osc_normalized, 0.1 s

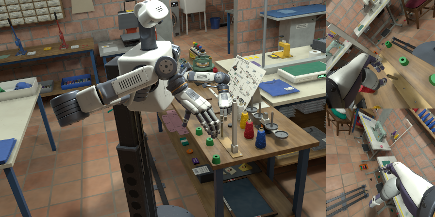R 359 -420 475, 0 -1 -100, 96 -29 0, 96, tips 15 -12 123, 21 106 124, 4 106 125, -13 107 122, -28 104 102. L 334 277 138, 0 1 -100, -28 96 0, 26, tips 15 -26 124, 24 -67 126, 6 -67 125, -10 -40 66, -21 -39 59. Base. Camera 549 -1262 976, -31 84 -44, 95 30 -10

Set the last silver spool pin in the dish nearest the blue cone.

[0.000, 0.000, 0.000, 0.000, 0.000, 0.000, -1.00, 0.000, 0.000, 0.000, 0.000, 0.000, 0.000, 0.000, 0.000, 0.000, 0.000, 0.000, 0.000, 0.000, 0.000, 0.000, -0.003, -0.001, -0.006, 0.000, 0.000, 0.000, 0.46, 0.000, 0.000, 0.000, 0.000, 0.000, 0.000, 0.000, 0.000, 0.000, 0.000, 0.000, 0.000, 0.000, 0.000, 0.000, 0.000, 0.000, 0.000]
